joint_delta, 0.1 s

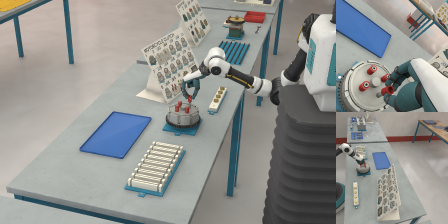R joints 11 15 107 2 -83 21, 486 -336 146, 0 0 -100, 94 -33 0, 11, tips 15 35 125, 24 61 125, 6 60 125, -10 43 56, -22 42 51. Torso joints 449. Base. Camera 482 1543 1054, 5 -88 -47, -100 -6 1

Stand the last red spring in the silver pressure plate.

R491504493503516503489t501512497i499494498m500495497r499500501l500500500 B500500500
